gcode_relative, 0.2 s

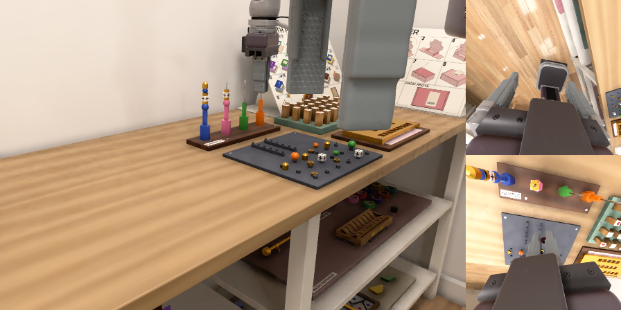R 361 -494 133, 0 0 -100, -53 -85 0, 11. L 470 197 254, 0 0 -100, 0 -100 0, 94. Base. Camera 576 457 303, -15 -93 -33, -99 15 3

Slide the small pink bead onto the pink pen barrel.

T1 G91 G1 X35.5 Y-14.7 Z17.6 A0.0 B0.0 C0.0 S9.2
